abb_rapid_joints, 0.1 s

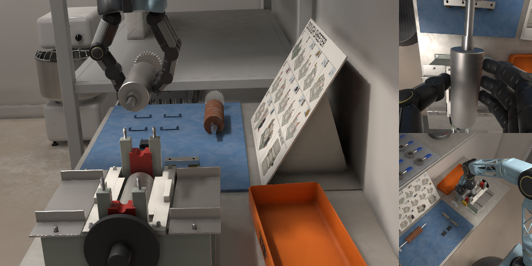R joints 21 26 9 107 -5 47 -15, 669 -145 254, 1 1 -100, 100 9 1, 43, tips 0 -34 175, 30 33 178, 0 33 178, -30 33 178. Torso joints 541. Camera 892 -1083 503, -12 93 -35, 99 12 -4
MoveAbsJ [21.1,26.1,9.3,106.8,-4.5,47.3,-14.7], vmax, fine, tool0;
g_MoveTo 43.3;
Set_thumb [0.0,-34.0,175.3];
Set_index [30.3,32.7,177.7];
Set_middle [0.0,32.6,177.8];
Set_ring [-30.3,32.6,178.0];
Set_torso [540.7];

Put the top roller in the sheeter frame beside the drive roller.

MoveAbsJ [25.5,28.0,8.3,103.2,-4.5,48.7,-20.2], vmax, fine, tool0;
g_MoveTo 28.4;
Set_thumb [0.0,-6.5,165.4];
Set_index [30.3,17.5,173.8];
Set_middle [0.0,16.5,173.5];
Set_ring [-30.3,16.2,173.4];
